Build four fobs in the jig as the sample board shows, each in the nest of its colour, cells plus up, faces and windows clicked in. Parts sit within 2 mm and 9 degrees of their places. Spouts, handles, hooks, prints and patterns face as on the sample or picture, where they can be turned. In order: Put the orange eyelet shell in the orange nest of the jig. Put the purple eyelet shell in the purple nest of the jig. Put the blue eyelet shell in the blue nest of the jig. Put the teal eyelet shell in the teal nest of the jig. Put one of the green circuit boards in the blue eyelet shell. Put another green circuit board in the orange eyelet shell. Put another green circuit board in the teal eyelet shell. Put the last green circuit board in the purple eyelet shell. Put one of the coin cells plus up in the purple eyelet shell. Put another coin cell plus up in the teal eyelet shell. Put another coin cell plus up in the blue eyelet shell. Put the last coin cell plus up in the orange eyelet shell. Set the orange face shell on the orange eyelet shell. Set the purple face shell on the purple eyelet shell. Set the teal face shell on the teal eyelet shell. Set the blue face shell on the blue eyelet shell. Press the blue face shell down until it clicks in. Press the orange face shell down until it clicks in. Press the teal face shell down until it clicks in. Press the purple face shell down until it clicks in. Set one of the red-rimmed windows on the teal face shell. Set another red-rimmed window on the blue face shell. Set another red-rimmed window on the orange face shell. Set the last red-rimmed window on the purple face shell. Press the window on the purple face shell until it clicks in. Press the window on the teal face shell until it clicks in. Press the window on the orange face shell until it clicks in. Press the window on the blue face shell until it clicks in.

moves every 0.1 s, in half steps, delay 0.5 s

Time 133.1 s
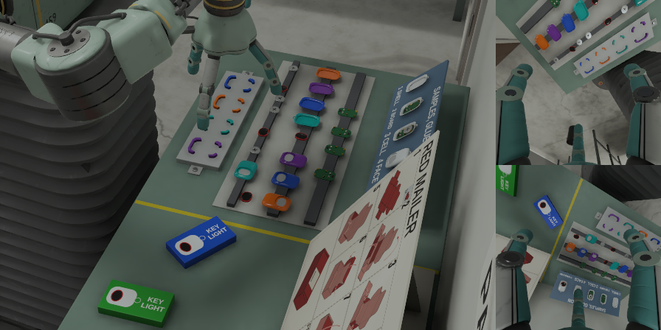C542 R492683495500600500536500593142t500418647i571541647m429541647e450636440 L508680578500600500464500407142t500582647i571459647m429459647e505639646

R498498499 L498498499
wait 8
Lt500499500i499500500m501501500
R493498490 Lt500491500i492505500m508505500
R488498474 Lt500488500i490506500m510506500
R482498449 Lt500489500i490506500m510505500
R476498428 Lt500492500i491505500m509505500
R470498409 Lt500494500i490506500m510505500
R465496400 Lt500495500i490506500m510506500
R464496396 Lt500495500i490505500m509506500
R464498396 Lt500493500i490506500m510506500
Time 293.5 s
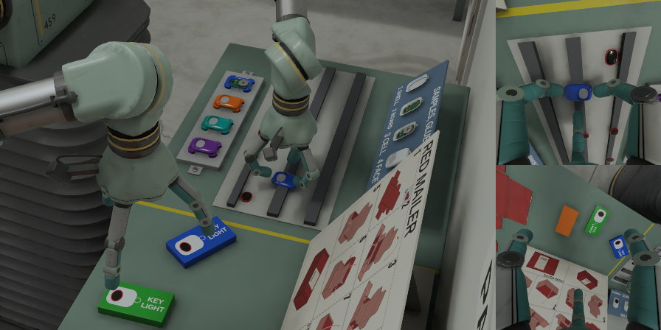C542 R468683419500600500536500593142t500418647i571541647m429541647e399638414 L518734503499600500401499486048t500532633i528484633m472484633e510652569

hold
hold
Lt500496500i497502500m504502500
Li496502500m504503500
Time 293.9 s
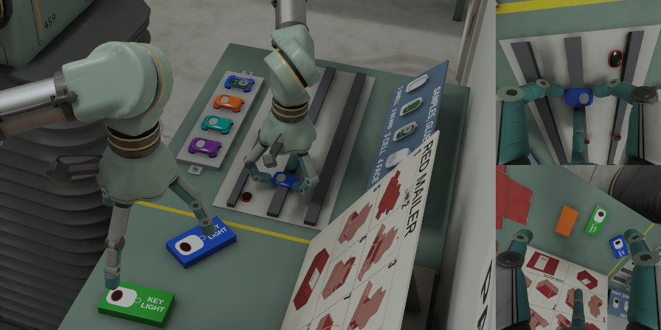C542 R468683419500600500536500593142t500418647i571541647m429541647e399638414 L518737503500600500401500486048t500532633i528484633m472484633e510654569

hold
Lt500495500i495503500m505503500
Lt500493500i495503500m505503500
Lt500497500i498501500m502501500
Lt500498498i496502497m504502498
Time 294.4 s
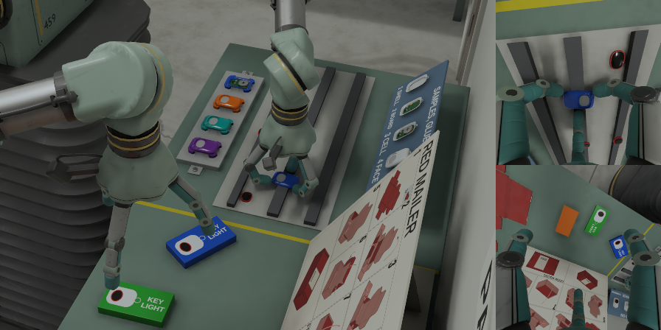C542 R468683419500600500536500593142t500418647i571541647m429541647e399638414 L518738503500600500401500486045t500530633i527485633m473485633e510654569

Lt500496496i493504495m507504495
hold
L499496502
L499492502
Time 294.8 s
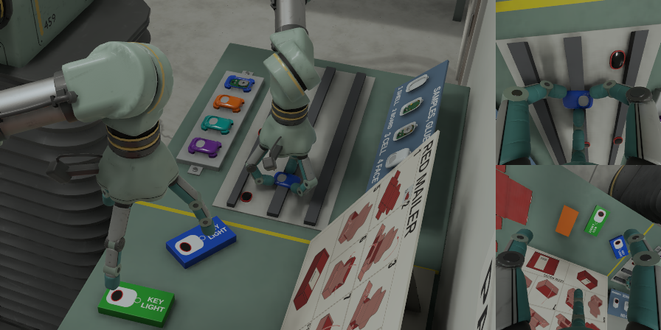C542 R468683419500600500536500593142t500418647i571541647m429541647e399638414 L518738503500600500401500486038t500526634i524486634m476486634e510654569

L499486502t500495498
L499480502
L497476503
L497476503
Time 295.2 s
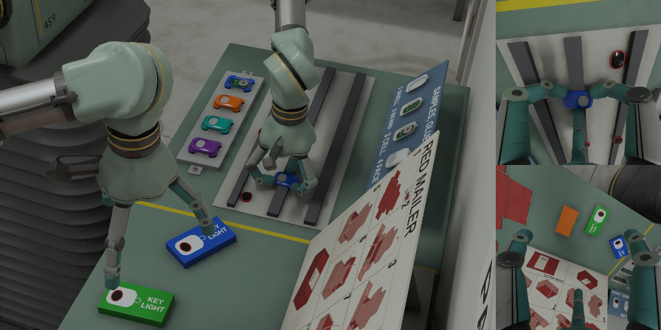C542 R468683419500600500536500593142t500418647i571541647m429541647e399638414 L518738503500600500401500486038t500527633i524487633m476486633e510654569

L499482502
hold
hold
hold
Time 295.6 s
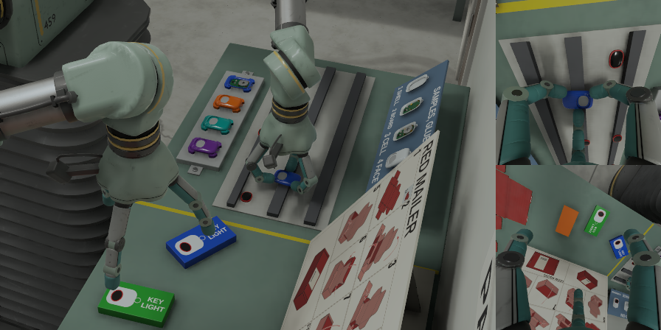C542 R468683419500600500536500593142t500418647i571541647m429541647e399638414 L518736503500600500401500486038t500527633i524487633m476486633e510652569

L493490517500498500500
L488484535
L480482565
L473486590500498500500
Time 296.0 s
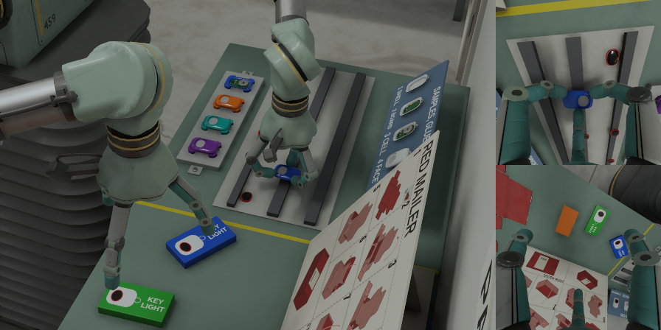C542 R468683419500600500536500593142t500418647i571541647m429541647e399638414 L518734503500600500401500486038t500527633i524487633m476486633e510651570

L465490613500496500500
L461492627
L461496631501496502500e516494614
L461496631501496502500
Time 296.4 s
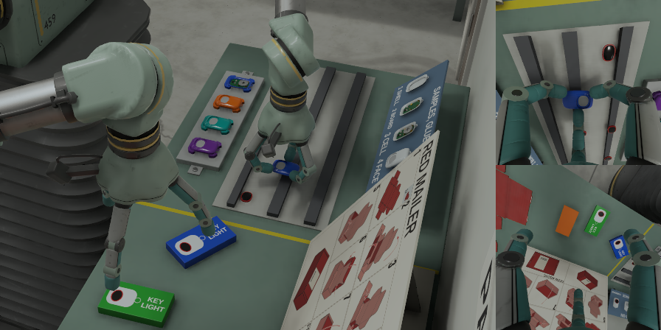C542 R468683419500600500536500593142t500418647i571541647m429541647e399638414 L517732507500600500401500485038t500527633i524487633m476486633e512649574

L459498632501496502500
L459500632500496500500
L459502632502496499500
L461502631502496499500
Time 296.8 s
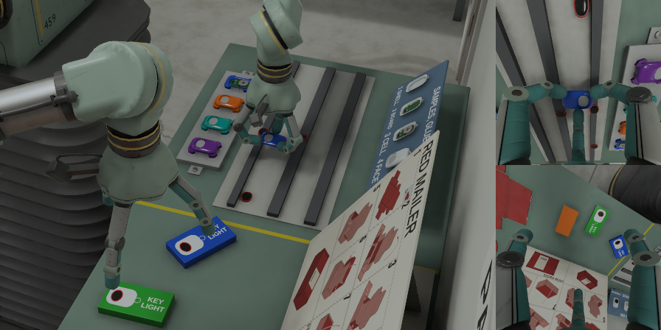C542 R468683419500600500536500593142t500418647i571541647m429541647e399638414 L511731528500600499401500483038t500527633i524487633m476486633e516645593

L463504626502496501500
L464506615501496502500
L471510590
L479514563
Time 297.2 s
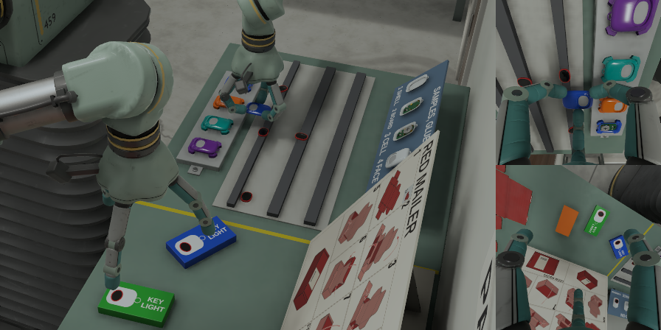C542 R468683419500600500536500593142t500418647i571541647m429541647e399638414 L504731550500600499402500481038t500527633i524487633m476486633e515644615

L490516535i492502496
L494516514
L497512505
L498510501
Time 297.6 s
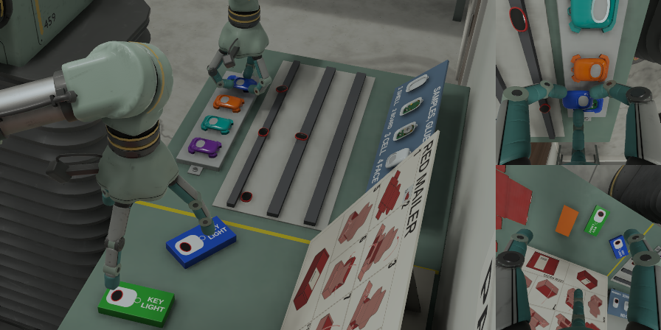C542 R468683419500600500536500593142t500418647i571541647m429541647e399638414 L498732570500600499402500478038t500527633i524487633m476486633e511645634

hold
hold
hold
hold
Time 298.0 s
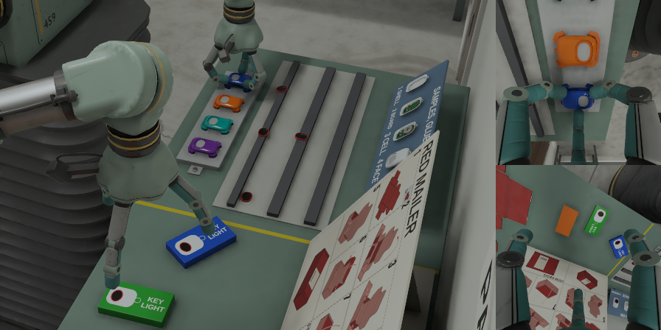C542 R468683419500600500536500593142t500418647i571541647m429541647e399638414 L497735575500600500402500478038t500526633i523486633m476486633e510647637

Lt500498499i496502498m504502498
Lt500501500i499500500m501500500
Lt500502500i501499500m499499500
Lt500503500i503498500m497498500
Lt500504500i504498500m496498500
hold
Lm499499500
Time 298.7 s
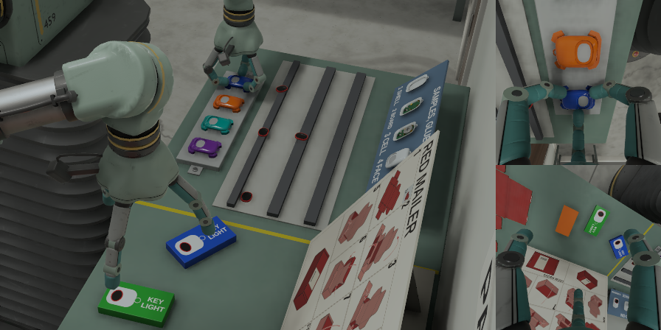C542 R468683419500600500536500593142t500418647i571541647m429541647e399638414 L497736575500600500402500478038t500526633i523486633m476486633e510648637

hold
L499496502i500500499
L499492502m500500499
L499484502
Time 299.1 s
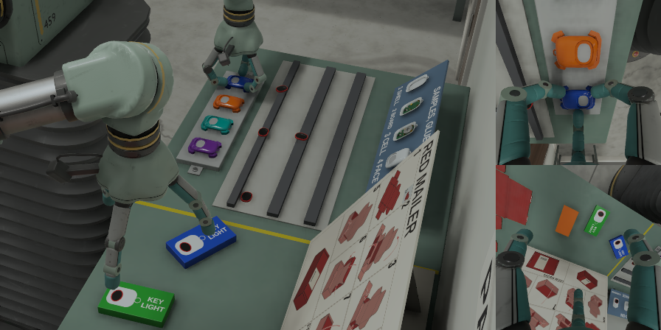C542 R468683419500600500536500593142t500418647i571541647m429541647e399638414 L497736575500600500402500478045t500530633i526484633m473485633e510648637

L498472501
L498468501
L499470502
L499480502
hold
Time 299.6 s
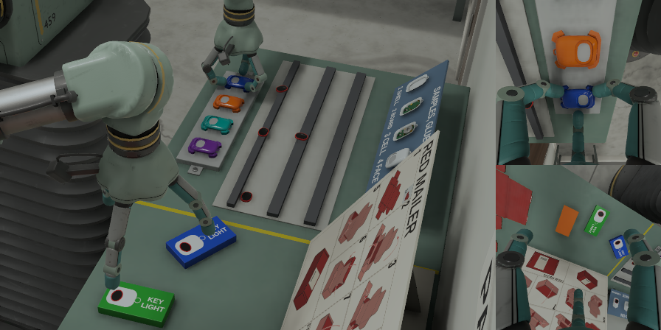C542 R468683419500600500536500593142t500418647i571541647m429541647e399638414 L497735575500600500402500478046t500531633i527484632m473484633e510647637

hold
hold
Lt500494502i492505504m508505504
Lt500487506
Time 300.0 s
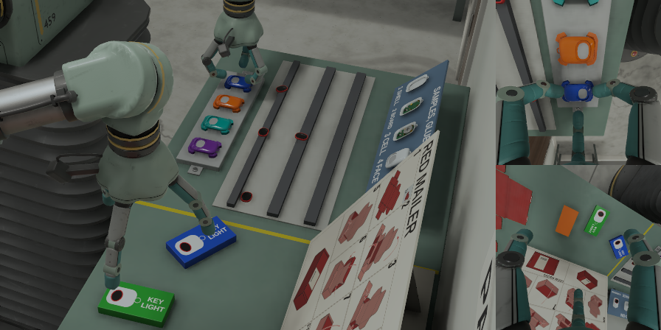C542 R468683419500600500536500593142t500418647i571541647m429541647e399638414 L497731575500600500402500478046t500531633i527484632m473484632e509644638

Lt500489507i492505503m508505503
Lt500487504i492505503m508505503
Lt500483500i492505502m508505502
Lt500482497i492505502m508505502
Lt500487498i492505502m508505502
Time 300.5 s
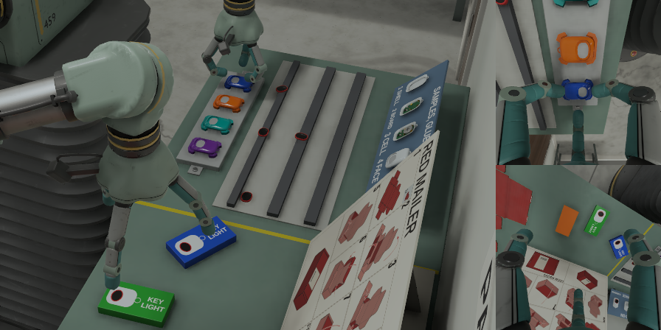C542 R468683419500600500536500593142t500418647i571541647m429541647e399638414 L497730575500600500402500478036t500526636i522487636m477487636e509644638

Lt500494500i491505501m509505501
Lt500499502i491505501m509505501
Lt500501503i492505500m509505500
Lt500502503i495503501m506503501
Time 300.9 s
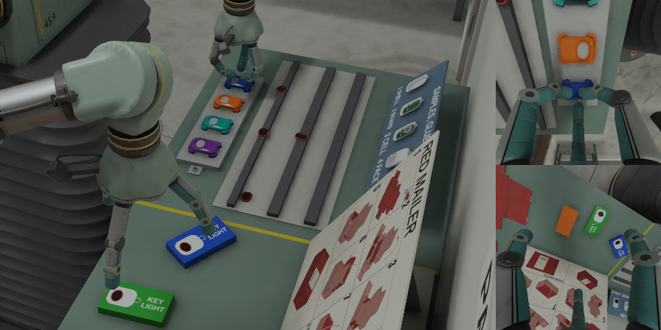C542 R468683419500600500536500593142t500418647i571541647m429541647e399638414 L497730575500600500402500478009t500506639i514492639m486492639e509644638

Lt500503504i497501502m503501502
Lt500504504i498500502m502500502
L501498502500496500500
L510498505500480500500
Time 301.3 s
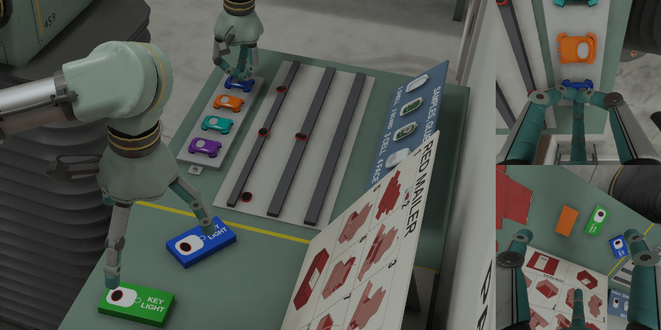C542 R468683419500600500536500593142t500418647i571541647m429541647e399638414 L497730575500600500402500478000t500503641i509495643m491495643e509644638

L517498507500466500500
L515500508500468500500
L508506506
L501512502
L498518501
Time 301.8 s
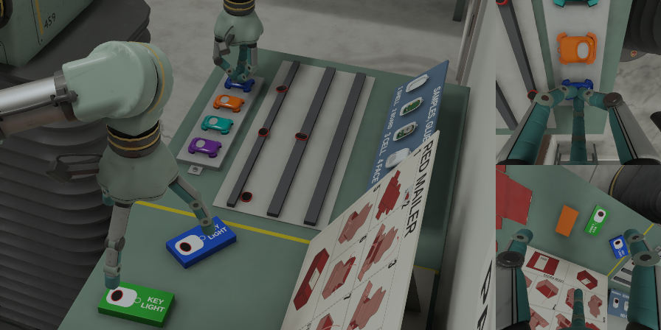C542 R468683419500600500536500593142t500418647i571541647m429541647e399638414 L497730575500600500403500477002t500508646i508495647m492495647e509644639

L498522501
L499526502m501501500
L499526502500500500500t500501501i498501499m502502500
Lt500502502i497502500m503503501
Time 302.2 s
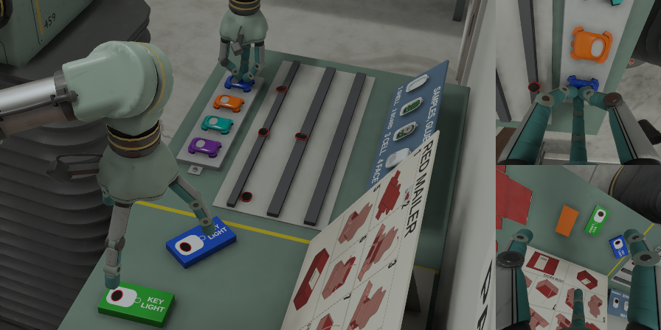C542 R468683419500600500536500593142t500418647i571541647m429541647e399638414 L500731576500600500407500462001t500508646i508495647m492495647e509646640

Li496503500
Lt500503503i495503500m504504501
Li494503499
L497526503
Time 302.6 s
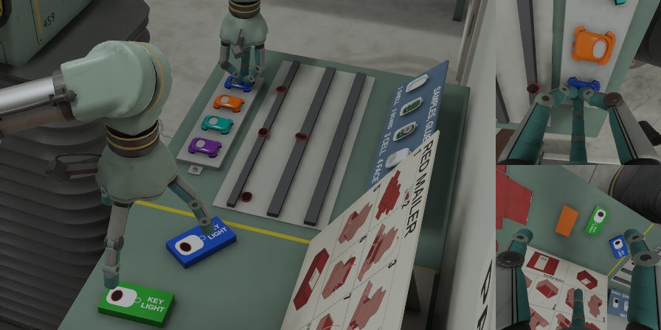C542 R467683419500600500536500593142t500418647i571541647m429541647e399638414 L500732575500600500408500462001t500507646i508495647m492495646e509646640

L497512503
L496496501
L492488488500496500500
L487482471500492500500t500499497i500499498m499497498
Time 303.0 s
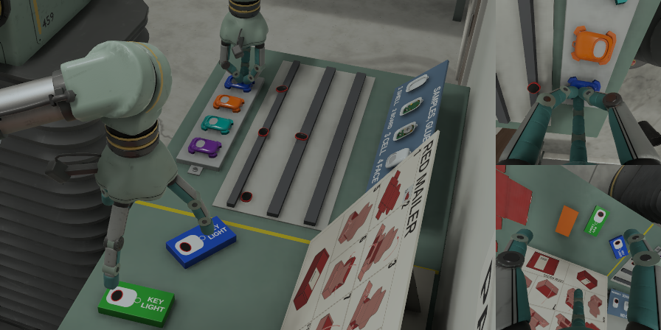C542 R467683419500600500536500593142t500418647i571541647m429541647e399638414 L500732575500600500408500462000t500508647i507496648m493496647e509646640

L477482440500482500500t500498497m498496498
L470484417500476500500t500498498m500498498
L471494419500478500500m501500499
L479504437498482499500
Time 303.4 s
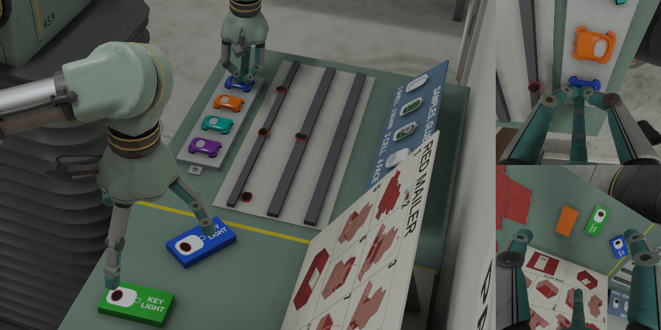C542 R468683419500600500536500593142t500418647i571541647m429541647e399638414 L500731575500600500408500461000t500510649i506497648m493497649e509646639

L488510468m501501500
L495512489
L498516501
L497520503500500500500
